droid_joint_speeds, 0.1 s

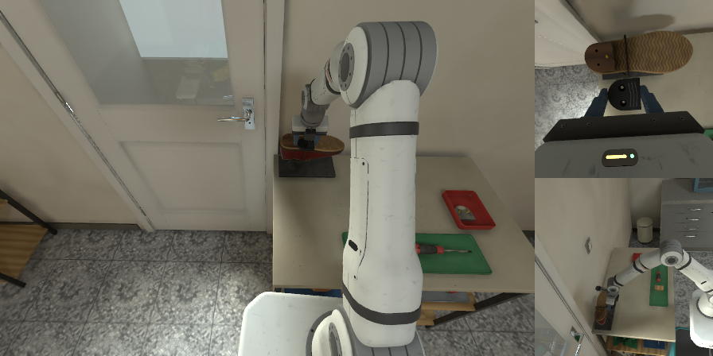R joints -7 36 98 -2 31 6, 674 75 217, 26 1 -96, 6 -100 0, 58. Torso joints 594. Base. Head 5 50. Camera 0 156 820, 64 5 -77, 8 -100 0

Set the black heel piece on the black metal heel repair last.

[-0.16, 0.42, -0.80, -0.05, 0.39, 0.19, 0.55, 0.000, 0.000, 0.000, 0.00, 0.00, 0.00]
